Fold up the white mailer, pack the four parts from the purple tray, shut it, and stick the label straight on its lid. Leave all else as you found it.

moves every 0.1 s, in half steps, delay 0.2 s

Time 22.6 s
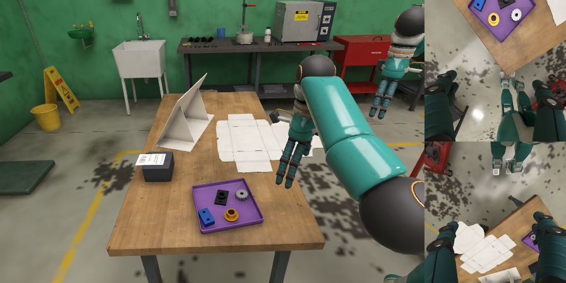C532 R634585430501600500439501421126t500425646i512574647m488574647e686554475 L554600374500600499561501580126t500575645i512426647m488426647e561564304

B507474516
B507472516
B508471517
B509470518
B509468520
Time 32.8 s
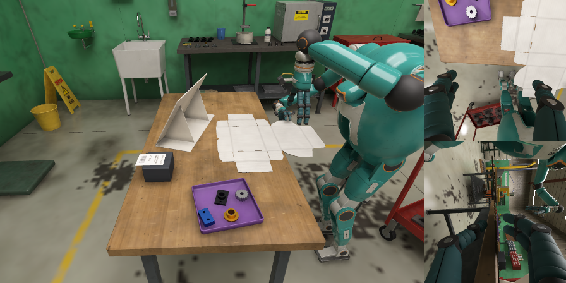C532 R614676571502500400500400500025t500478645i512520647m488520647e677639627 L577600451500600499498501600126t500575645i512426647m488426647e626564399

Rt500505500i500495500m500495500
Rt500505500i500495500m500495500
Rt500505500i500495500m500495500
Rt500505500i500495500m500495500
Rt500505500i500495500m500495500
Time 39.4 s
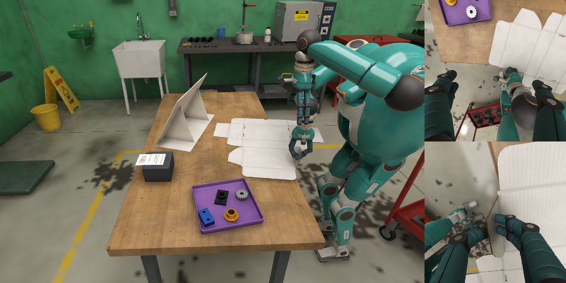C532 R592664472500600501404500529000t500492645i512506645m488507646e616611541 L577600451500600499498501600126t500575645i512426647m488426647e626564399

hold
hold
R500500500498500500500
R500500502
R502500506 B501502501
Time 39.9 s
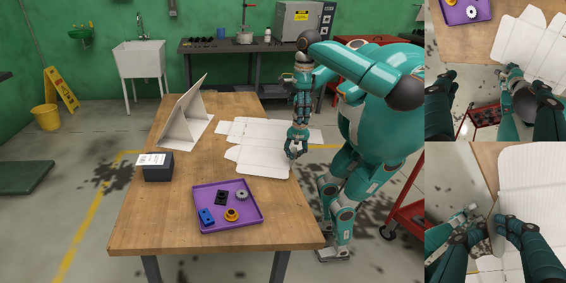C532 R590664472500600500405500532000t500492645i512506645m488507646e616610541 L577600451500600499498501600126t500575645i512426647m488426647e626564399

R504500508500502498500 B502503502
R504500508i500488495 B502503502
R504500510 B503504503
R504500516500502500500e494502520 B504505503
R506500518e493502524 B504506504
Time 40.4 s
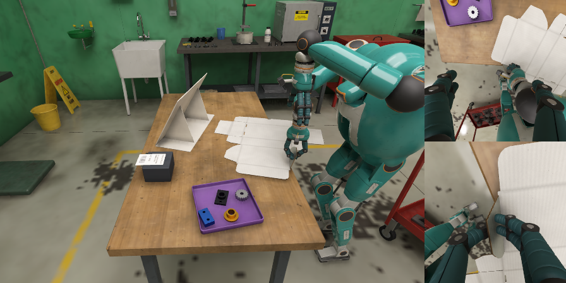C532 R591664472501600500405500532000t500492645i512506646m488507646e615611542 L577600449500600499498501600126t500575645i512426647m488426647e626564398

R505502520500502500500 B504507504
R507500524 B505508505
R509500526500504498500 B506509506
R509500528 B507509506
R509500528 B507510506
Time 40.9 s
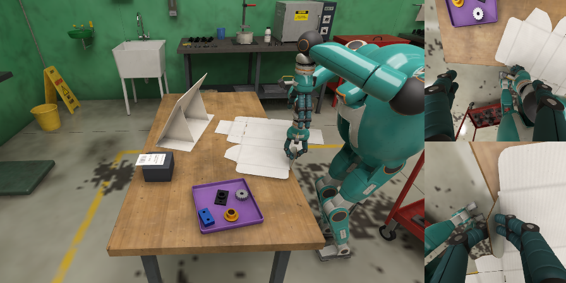C532 R591664472500600500405500533000t500492645i512506646m488507646e610613543 L575600443500600499496501600126t500575645i512426647m488426647e625564392

R509500530500504500500 B507511507
R512500535 B507511508
R512500535500504498500 B508512508
R512500537 B509512508
R511500537500504498500 B509513508
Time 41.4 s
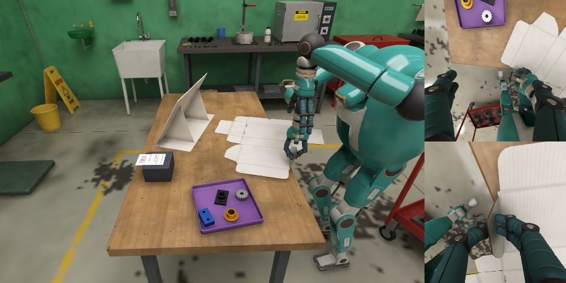C532 R591664472500600500406500533000t500492645i512506646m488507646e605617544 L573600433500600499493501600126t500575645i512426647m488426647e625564385

R513500539 B509513508
R515500541500504500500 B509514509
R514500541500504500500 B509514509
R512500541500504498500 B509514509
R512500541500504498500 B510514509
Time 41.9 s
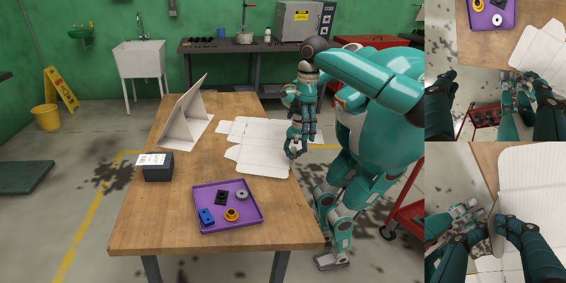C532 R591664473500600500405500532000t500492645i512506646m488507646e600621545 L571600422500600499490501599126t500575645i512426647m488426647e624564375

R514500542500504498500e502504540 B510514510
R515502542500504500500 B510514509
R515502542500504500500t500524485m500485494 B509514509
R515500542500504498500 B509514509
R513498540500504498500 B509514509
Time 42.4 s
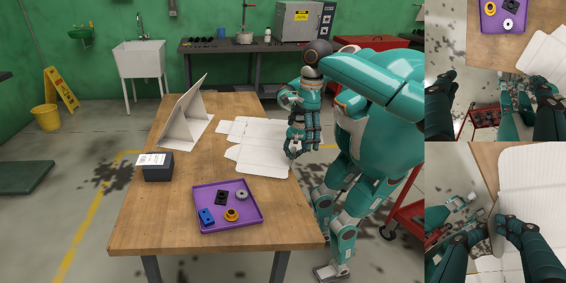C532 R591665473500600500405500532000t500492645i512506646m488507646e594623545 L569600410500600499487501599126t500575645i512426647m488426647e624564365

R513500538500504500500 B510514509
R512502538500504500500 B510514509
R512500538500504498500 B509513509
R512500538500504498500 B508512508
R512500537 B508512507
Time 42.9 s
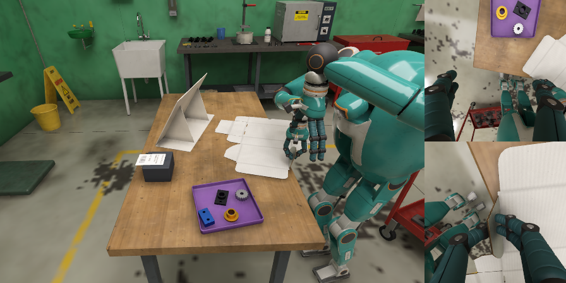C532 R590664472501600500405501533000t500492645i512506646m488507646e591625544 L568600398500600500483501599126t500575645i512426647m488426647e624564355

R512500535500504500500 B508511507
R511500530 B507511507
R509500530 B507510507
R511500529500502498500 B506509506
R509500524500504500500 B506509506
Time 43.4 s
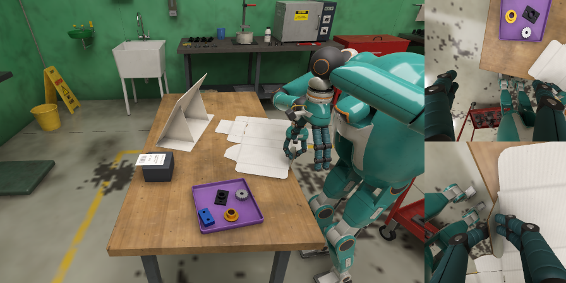C532 R590664473500600500405500532000t500492645i512506646m488507646e588626544 L567600389500600500480501598126t500575645i512426647m488426647e624564347

R508502522 B505508505
R506500520 B505507505
R506500518500502498500 B504506504
R504500517 B504505503
R505500513 B503504503
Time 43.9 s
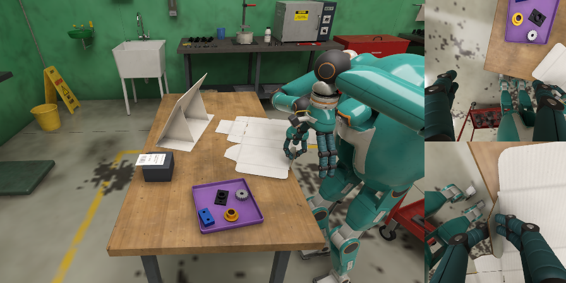C532 R591664472500600500405500533000t500492645i512506646m488507646e587626544 L567600383500600500479501598126t500575645i512426647m488426647e625564342

R504500509 B502504502
R503500507 B501503501
R501500504
B501500501
hold
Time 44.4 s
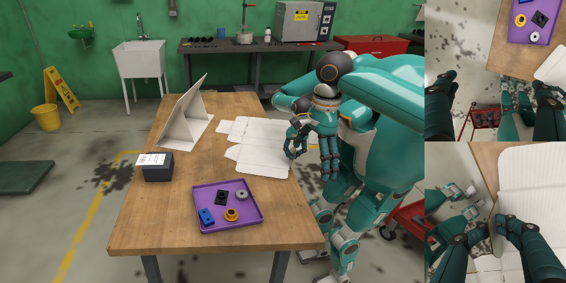C532 R591664472501600500405500532000t500492645i512506646m488507646e587626544 L566600380500600500478501598126t500575645i512426647m488426647e625564340

hold
hold
hold
hold
hold
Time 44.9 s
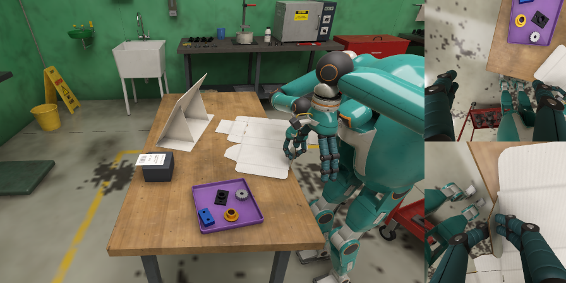C532 R591664473501600500405500532000t500492645i512506646m488507646e586626544 L566600380500600499478501598126t500575645i512426647m488426647e625564340

R470500497500512500500e485476505
R441498497500526500500e471450510
R428496500500532500500e473448512
R429498504498532500500e485466511
R431500513498532500500
R432498519500532500500
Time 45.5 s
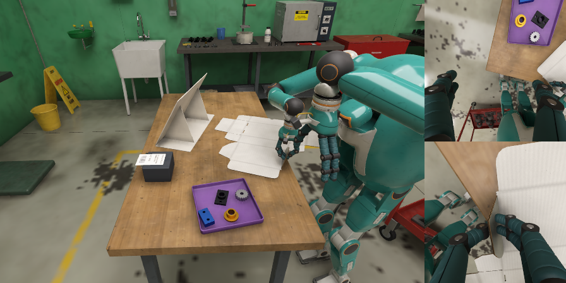C532 R579664472500600500412500548000t500492645i512506646m488508646e581617545 L566600380500600499478501598126t500575645i512426647m488426647e625564340

R435500526500532500500
R438500529500532500500
R439500533500532500500
R439500535498532500500
R439500535498534500500
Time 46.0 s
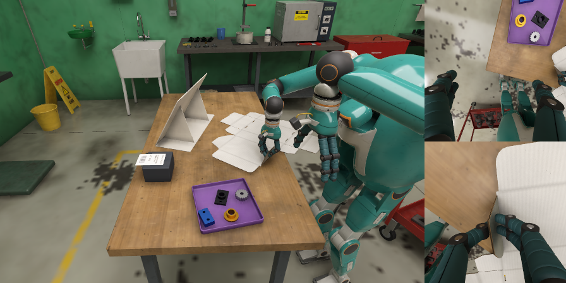C532 R561664479501600501430500572000t500492645i512506646m488508646e581614549 L566600380500600499478501598126t500575645i512426647m488426647e625564340

R439500531500534500500
R438500521500534500500
R437500508500536502500
R439500498500538500500
R442500493500538500500
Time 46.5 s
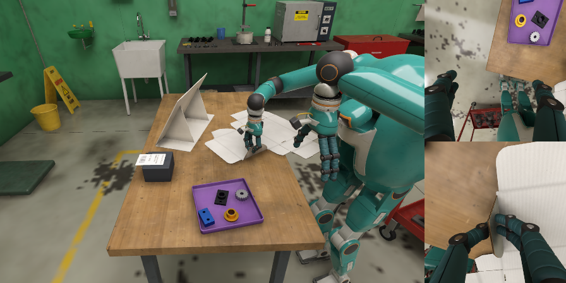C532 R544664486501600500456501590000t500492645i512506646m488508646e581613549 L566600380500600499478501598126t500575645i512426647m488426647e625564340

R444498493500538500500
R449500497500534500500
R453500498500528502500
R458500496500522502500
R460500495500516500500
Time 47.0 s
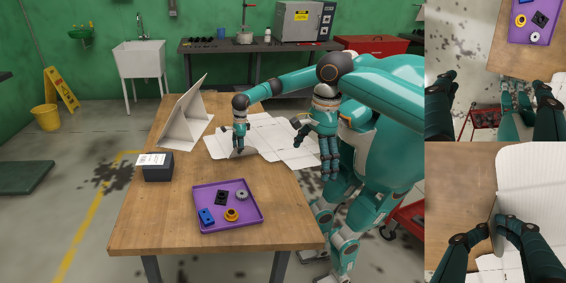C532 R529664485501600500488500599000t500492645i512506646m488508646e577611540 L566600380500600499478501598126t500575645i512426647m488426647e625564340

R462500495500514500500
R463500493500512500500
R464500494500512502500
R479500495
R492500500
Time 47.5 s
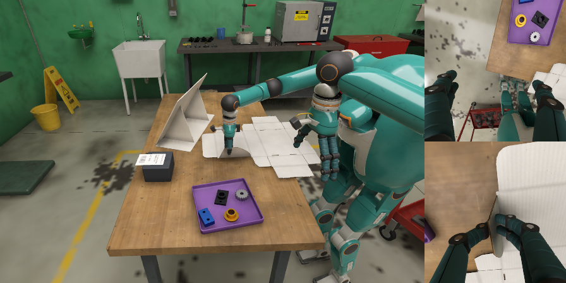C532 R518664484501600500503500600000t500492645i512506646m488508646e574609532 L566600380500600499478501598126t500575645i512426647m488426647e625564340

hold
hold
R500500500
Rt500513493i500494498m500492497
Rt500499500i500499500m500499500
Rt500499500i500501500m500501500
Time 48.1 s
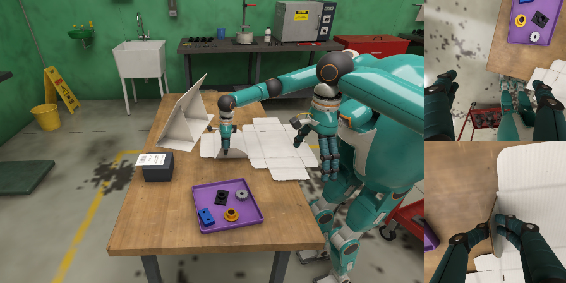C532 R516664484500600500505500600000t500492645i512506646m488508646e573608531 L566600380500600499478501598126t500575645i512426647m488426647e625564340

Rt500498500i500503500m500503500
Rt500499499i500504500m500505500
Rt500494499i500509500m500509500
Rt500487499i500516500m500513500
Rt500486499m500510500
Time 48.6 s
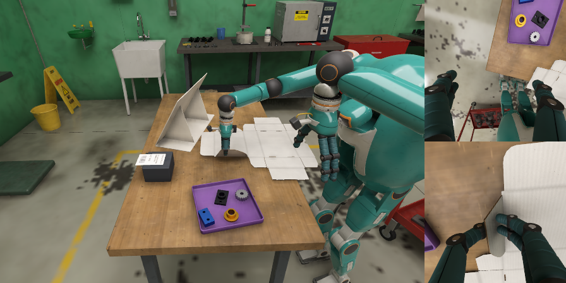C532 R516664484500600500505500600008t500486645i512511646m488512646e573608531 L566600380500600499478501598126t500575645i512426647m488426647e625564340

Rt500492500i500507500
Rt500499500
hold
hold
R500500492
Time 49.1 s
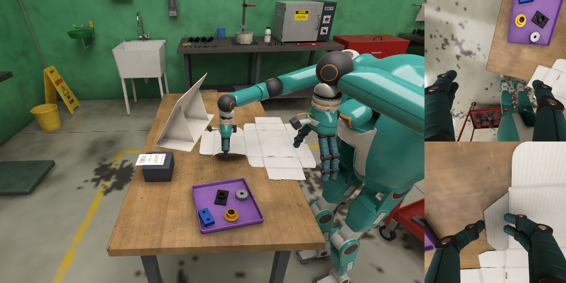C532 R516664484500600500505500600030t500475645i512523646m488522646e573608531 L566600380500600499478501598126t500575645i512426647m488426647e625564340

R500500475
R500494463t500501500
R501484461
R502474464e489480475
R501464467
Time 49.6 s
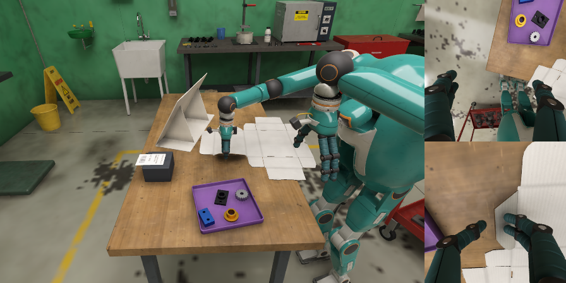C532 R516663477500600500505500600029t500477645i512523646m488522646e572608526 L566600380500600499478501598126t500575645i512426647m488426647e625564340

R508450473
R522434483
R530422493
R535416500
R528434502
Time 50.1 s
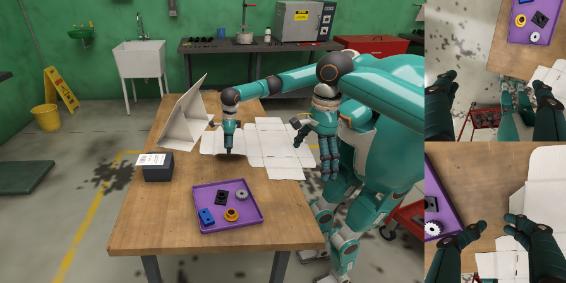C532 R520648471499600500505500600028t500477645i512523646m488522646e570602525 L566600380500600499478501598126t500575645i512426647m488426647e625564340

R512470501
R502494500
hold
hold
B500499499
